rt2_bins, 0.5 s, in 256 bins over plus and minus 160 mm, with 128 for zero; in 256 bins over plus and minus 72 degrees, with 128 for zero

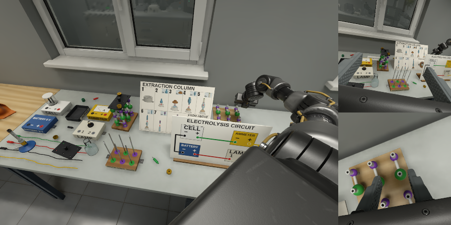R 398 -832 123, 31 -41 -86, -82 -57 -2, 46. L 509 319 454, 44 -89 -7, -90 -44 0, 110. Base. Head -38 44. Camera 115 -51 740, 57 -44 -69, -61 -79 0

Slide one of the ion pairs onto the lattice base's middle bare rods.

0 129 121 114 128 129 126 148 128 128 128 128 128 128 0 128 128 128 128 128
